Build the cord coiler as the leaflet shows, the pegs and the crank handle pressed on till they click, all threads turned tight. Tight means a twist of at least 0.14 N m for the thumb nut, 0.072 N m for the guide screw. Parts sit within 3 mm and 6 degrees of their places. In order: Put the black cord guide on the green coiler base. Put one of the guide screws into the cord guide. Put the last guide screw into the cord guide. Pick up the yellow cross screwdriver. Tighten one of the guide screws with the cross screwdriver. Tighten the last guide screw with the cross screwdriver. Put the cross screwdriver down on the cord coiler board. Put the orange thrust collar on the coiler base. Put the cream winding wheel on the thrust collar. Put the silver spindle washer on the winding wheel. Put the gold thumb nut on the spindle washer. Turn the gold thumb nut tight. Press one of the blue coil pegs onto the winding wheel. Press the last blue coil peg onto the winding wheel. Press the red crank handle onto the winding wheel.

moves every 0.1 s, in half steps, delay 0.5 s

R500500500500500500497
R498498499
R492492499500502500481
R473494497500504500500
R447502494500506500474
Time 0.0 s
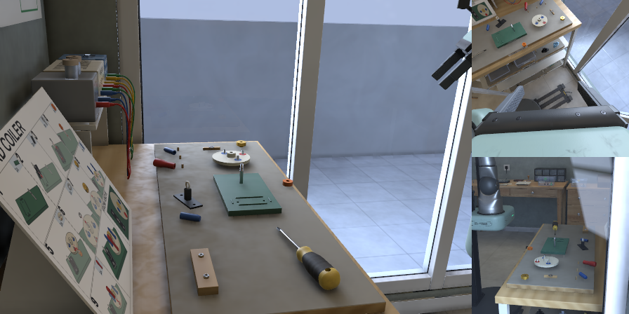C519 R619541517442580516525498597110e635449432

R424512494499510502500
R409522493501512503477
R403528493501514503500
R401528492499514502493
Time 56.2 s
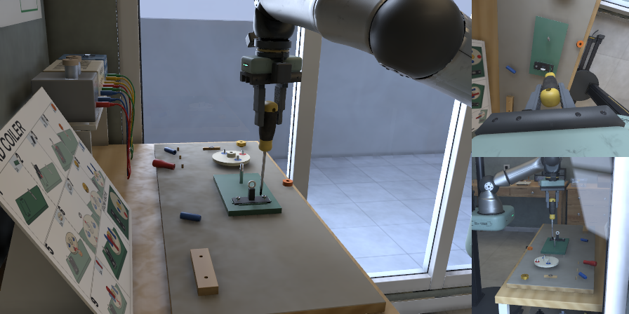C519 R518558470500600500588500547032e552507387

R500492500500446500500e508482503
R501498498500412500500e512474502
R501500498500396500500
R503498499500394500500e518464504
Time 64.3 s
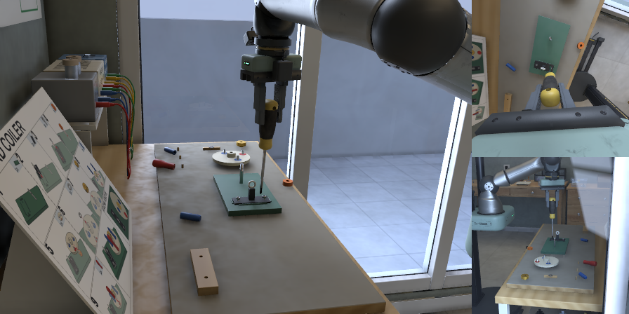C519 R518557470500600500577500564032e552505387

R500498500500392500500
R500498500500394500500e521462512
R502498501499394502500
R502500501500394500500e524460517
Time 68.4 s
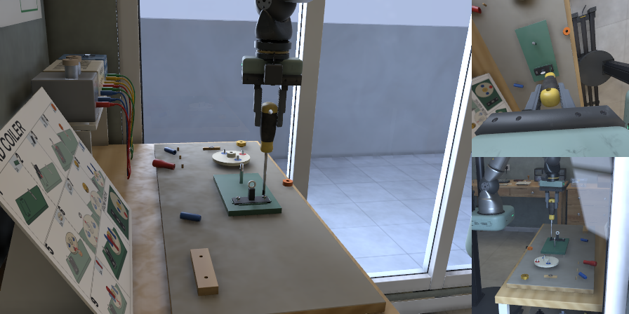C519 R518558471500600500598500481032e583463419

R500500500500606500500
R502500501500608500500e478520467
R501500498500608500500
R499500497500606500500
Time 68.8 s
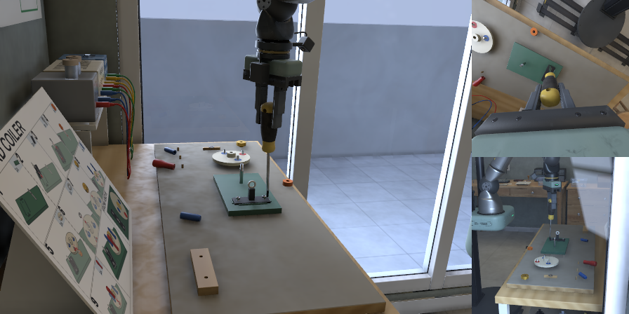C519 R518558471499600500551500414032e579466413

R500500500500608500500e474532467
R498500499500608500500
R499500497499606502500e474534467
R499502497499608504500
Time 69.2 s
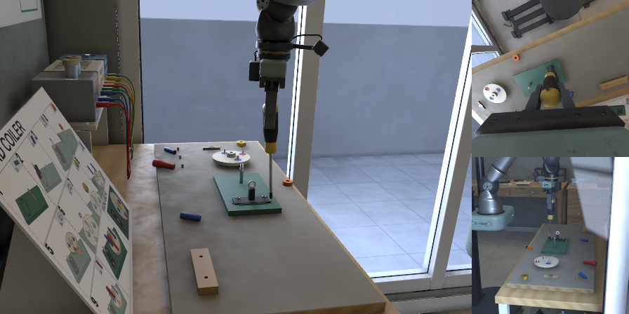C519 R518559471500600500471500404032e574470406

R499502497500608500500
R498502499500608500500e473540473
R500502500500608500500
R500502500500606500500
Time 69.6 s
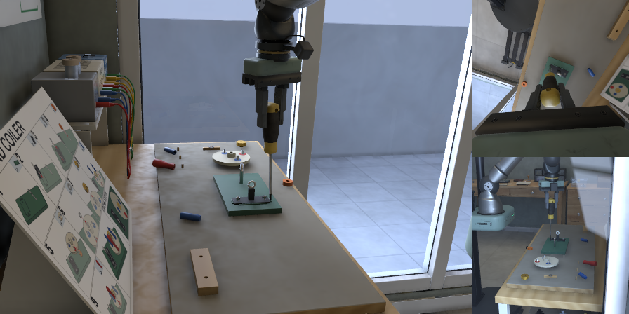C519 R518558470501600500410501457032e568477398

R499502502500606500500e475544480
R497502501500608500500
R498502499501608498500
R500502500503608499500e478544486
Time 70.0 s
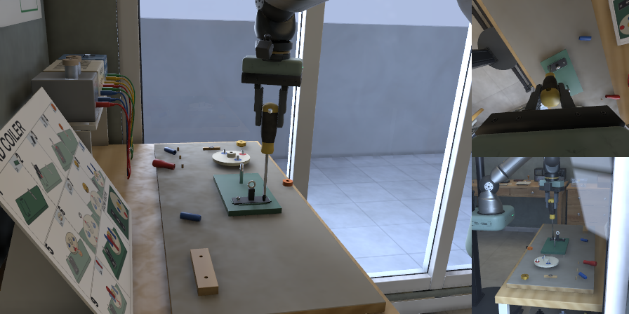C519 R518558470500600500408500539032e563486393

R499502502502608501500
R499502502500608500500e479542493
R499502502500608500500
R499502502500606500500e482538496
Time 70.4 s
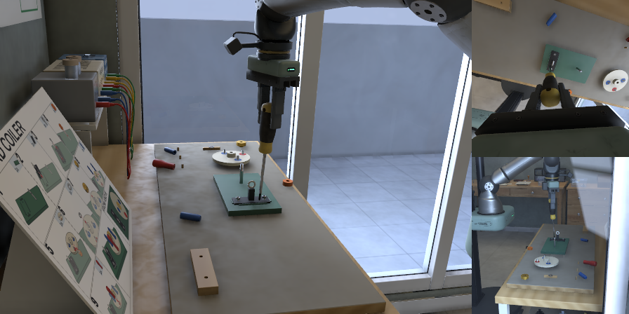C519 R518558470500600500467500594032e558494389

R501502503500600500500
R500502500501562498500
R502502501501520498500
hold
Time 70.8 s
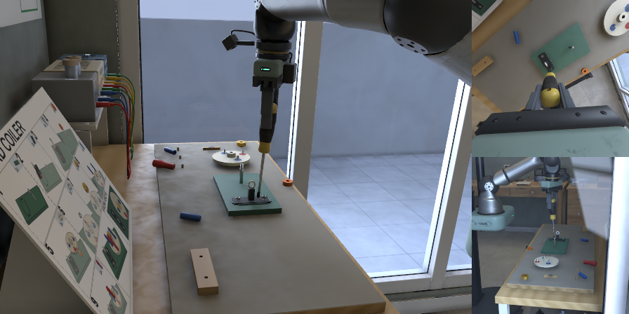C519 R518558470500600500548500588032e553503387

hold
R500496500501494498500
R500490500501482498500
R500492500500448500500e508482503
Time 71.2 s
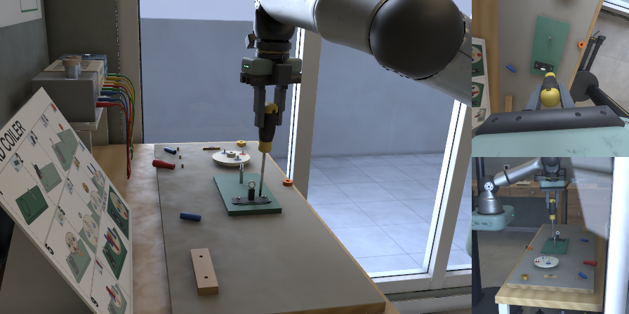C519 R518558470500600500588500547032e551508387

R500496500500416500500e512474502
R501500498500404500500
R503498499500402500500e516466504
R502498501500402500500
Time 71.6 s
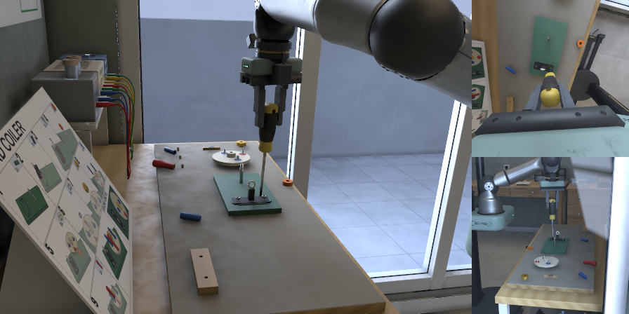C519 R518558470500600500587500549032e552507387

R500500500500402500500e518464509
R501500498500400500500
R501500498500400500500e520464509
R502498501500400500500
